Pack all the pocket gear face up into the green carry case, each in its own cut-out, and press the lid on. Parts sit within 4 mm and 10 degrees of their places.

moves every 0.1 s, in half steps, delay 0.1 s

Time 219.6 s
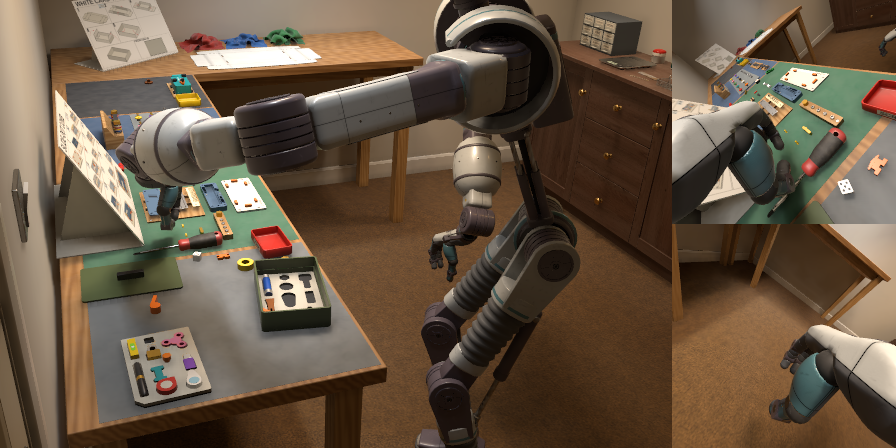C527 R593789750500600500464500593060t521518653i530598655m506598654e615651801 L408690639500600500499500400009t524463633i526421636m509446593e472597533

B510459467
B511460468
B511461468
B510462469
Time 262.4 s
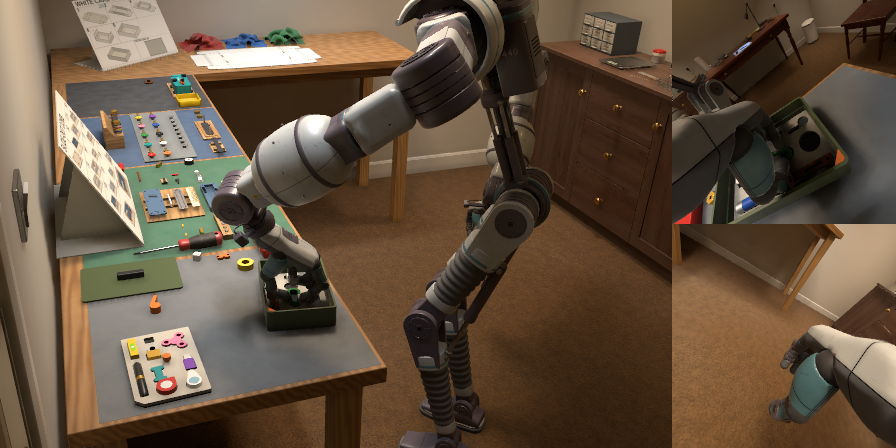C527 R626789801500600500494500600060t521518653i530598655m506598654e662651842 L480701568495600499401494484006t524460631i526421635m509445584e540581542

hold
Lt501492496i502508496
Lt501494497
hold
hold
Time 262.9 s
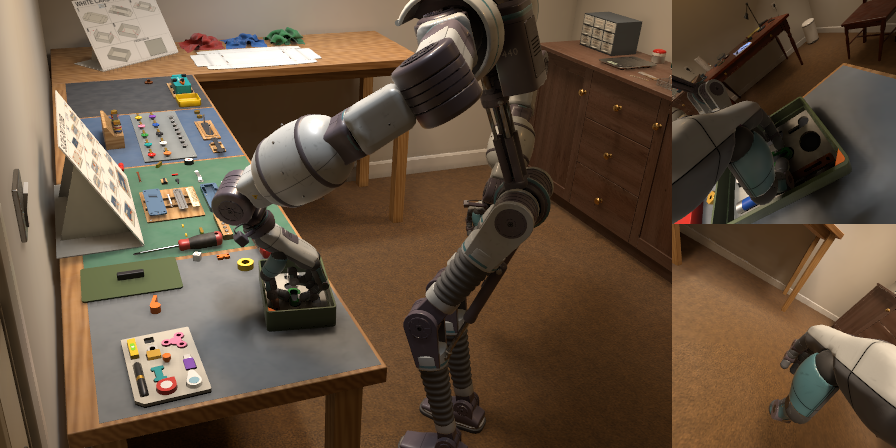C527 R626789801500600500494500600060t521518653i530598655m506598654e662651842 L480701568495600499402495484006t524460631i527421635m509445584e540581542

Li501508495
hold
hold
hold
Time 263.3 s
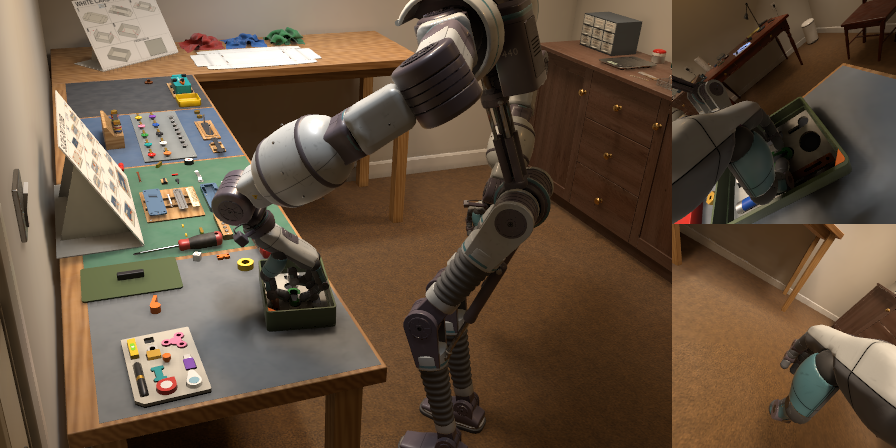C527 R626789801500600500494500600060t521518653i530598655m506598654e662651842 L480701568495600499401494484006t524460631i526421635m509445584e540581542

Lt501491496
Lt500494497
hold
hold
L500500500t501491496
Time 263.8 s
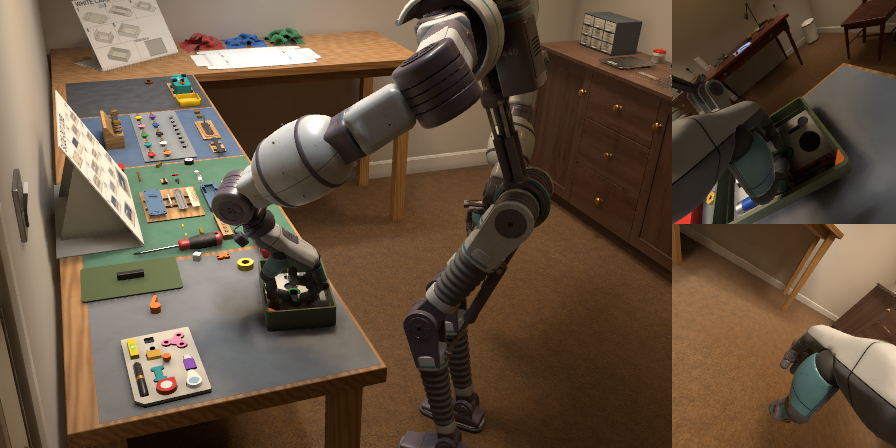C527 R626789801500600500494500600060t521518653i530598655m506598654e662651842 L480701568495600499401494484006t524460631i526421634m509445584e540581542

Lt501494498
hold
Lt501492496
Li501508496
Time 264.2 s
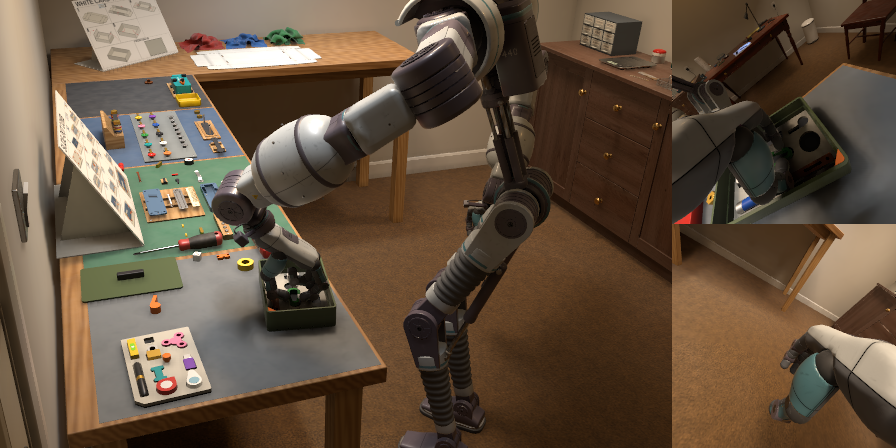C527 R626789801500600500494500600060t521518653i530598655m506598654e662651842 L480701568495600499401494484006t524460632i526421634m509445584e540581542

Lt501494497
Lt501492495
Lt501494497
Lt501492496
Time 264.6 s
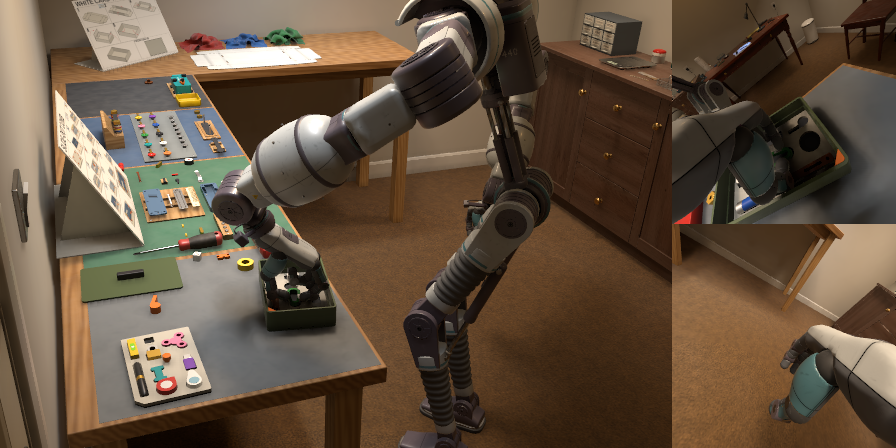C527 R626789801500600500494500600060t521518653i530598655m506598654e662651842 L480701568495600499401494484006t524460631i526421635m509445584e540581542

Lt501494497
hold
Lt501492496
Lt501494497
hold
Lt501492496i501509496
Lt500494497
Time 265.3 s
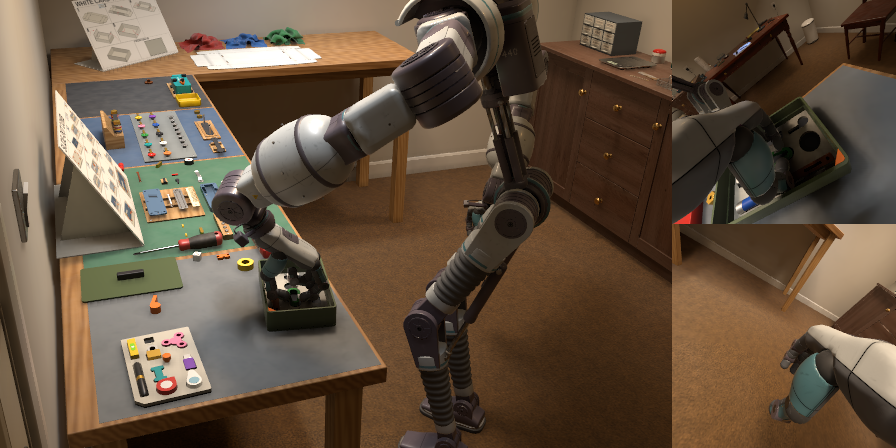C527 R626789801500600500494500600060t521518653i530598655m506598654e662651842 L480701568495600499401494484006t524460631i526421635m509445584e540581542

hold
Lt501492496
Lt501494497
hold
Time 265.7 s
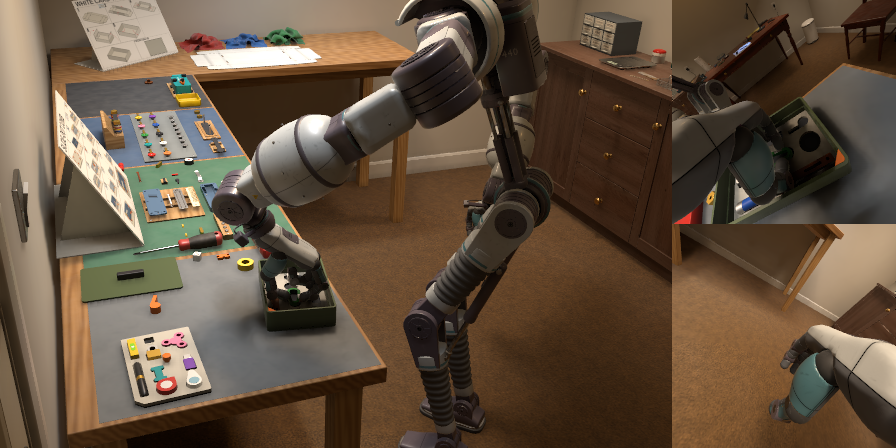C527 R626789801500600500494500600060t521518653i530598655m506598654e662651842 L480701568495600499401494484006t524460631i526422635m509445584e540581542

Lt501491496
Lt501494497
Li501508496
Lt501491496
Lt500494497
hold
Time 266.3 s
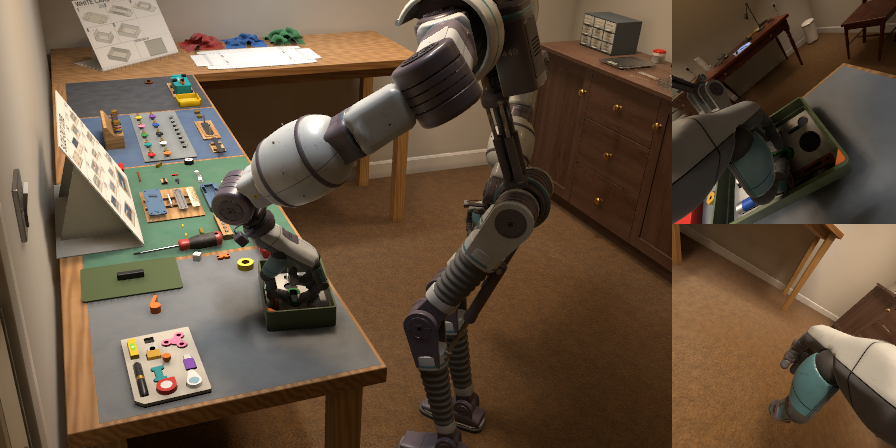C527 R626789801500600500494500600060t521518653i530598655m506598654e662651842 L480701568494600499401494484007t524460631i526422635m509445584e540581542

Lt501491496
Lt501494497
hold
Lt501491496
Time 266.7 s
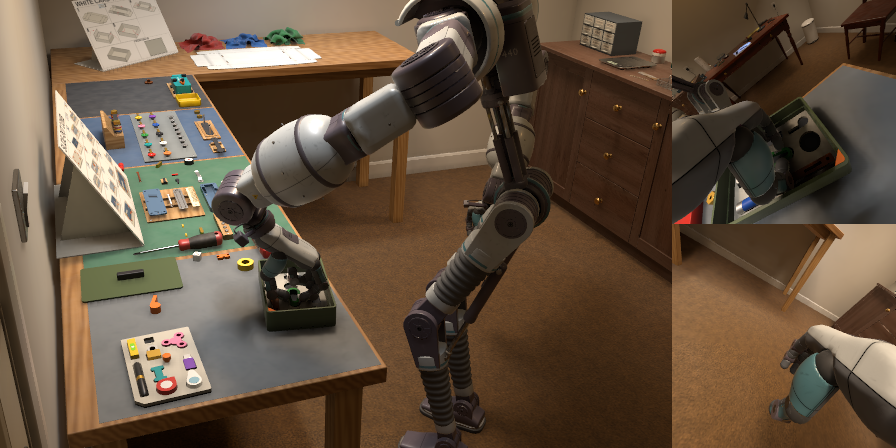C527 R626789801500600500494500600060t521518653i530598655m506598654e662651842 L480701568494600499401494484007t524460631i526422635m509445584e540581542

Lt500494498
Lt500494497
Lt501491496
hold
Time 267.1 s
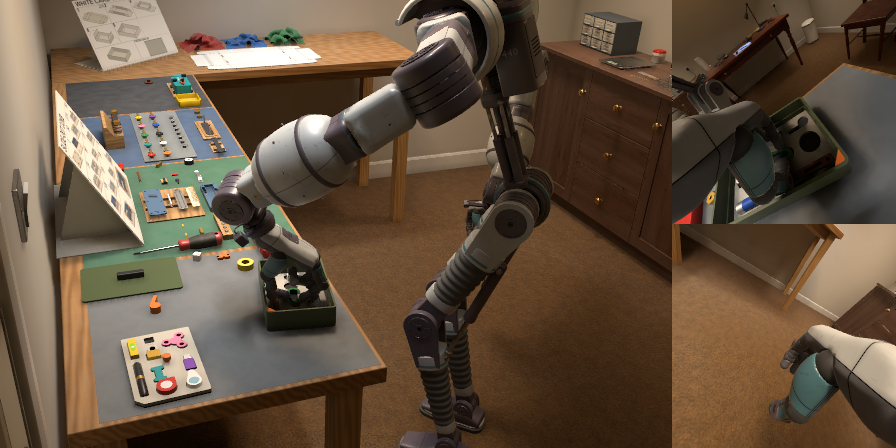C527 R626789801500600500494500600060t521518653i530598655m506598654e662651842 L480701568495600499401494484007t524460631i526422635m509445584e540581542

hold
Lt501494497
hold
Lt501491496i501507496
Lt501494497
hold
Lt501491496
Lt501494497
hold
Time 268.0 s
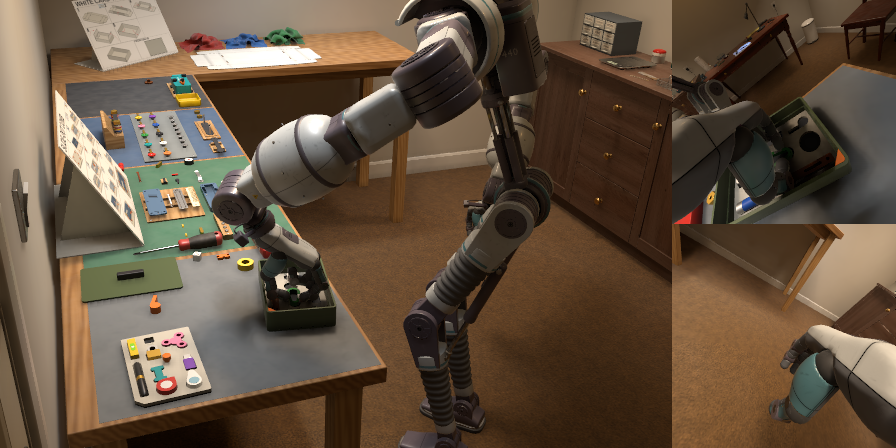C527 R626789801500600500494500600060t521518653i530598655m506598654e662651842 L480701568494600499401494484007t524460631i526422635m509445584e540581542

Lt501491496
Lt501494497
hold
Lt501491496
Lt500494497
hold
Lt501491496
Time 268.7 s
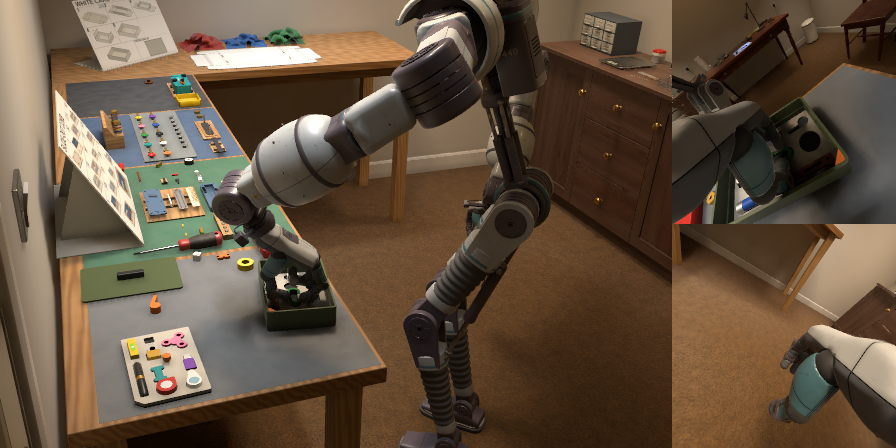C527 R626789801500600500494500600060t521518653i530598655m506598654e662651842 L480701568494600499401494484007t524460631i526422635m509445584e540581542

Lt501494497
hold
Lt501491496
Lt501494497
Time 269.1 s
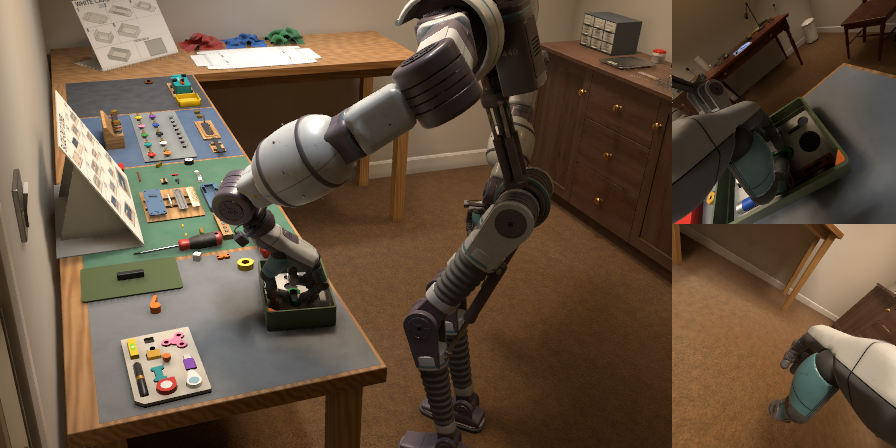C527 R626789801500600500494500600060t521518653i530598655m506598654e662651842 L480701568494600499401494484007t524460631i526422635m509445584e540581542

hold
Lt501491496
Lt501494497i501507496
hold
Lt501491496
Lt500494497
hold
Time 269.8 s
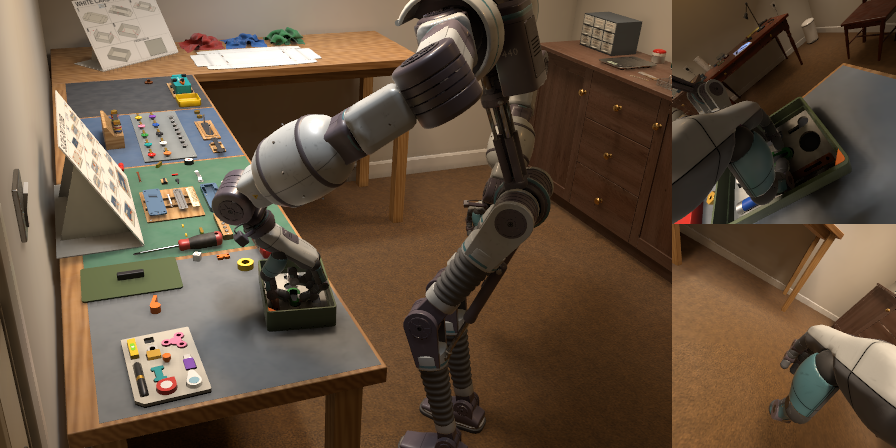C527 R626789801500600500494500600060t521518653i530598655m506598654e662651842 L480701568494600499401494484006t524460631i526421635m509445584e540581542

Lt501491496
Lt501494497
hold
Lt501492496
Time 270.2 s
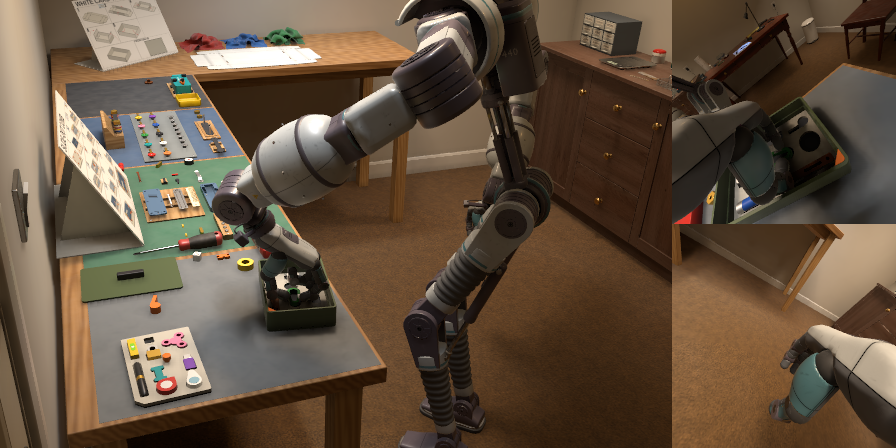C527 R626789801500600500494500600060t521518653i530598655m506598654e662651842 L480701568494600499401494484006t524460631i526421635m509445584e540581542

Lt501494497
hold
Lt501491495
Lt500494497
hold
